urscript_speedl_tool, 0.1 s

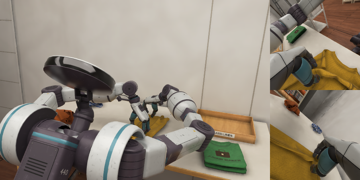R 114 650 1558, -7 96 27, -79 -22 58, 30, tips 21 33 153, 30 83 155, 6 83 154. L 26 640 1269, -19 97 13, -83 -23 51, 30, tips 21 -33 153, 30 -83 155, 6 -84 154. Base. Camera 1487, 1 30 96, 100 -3 0

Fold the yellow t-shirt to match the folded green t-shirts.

speedl(in_tool([-0.002, -0.026, -0.003, 0.24, 0.01, -0.01]), a=5) # right
rq_move(190) # right
set_thumb([0.000, 0.000, 0.000]) # right
set_index([0.000, 0.000, 0.000]) # right
set_middle([0.000, 0.000, 0.000]) # right
speedl(in_tool([0.001, -0.025, -0.009, 0.20, 0.01, -0.04]), a=5) # left
rq_move(189) # left
set_thumb([0.000, 0.000, 0.000]) # left
set_index([0.000, 0.000, 0.000]) # left
set_middle([0.000, 0.000, 0.000]) # left
set_base([0.000, 0.000, 0.00])
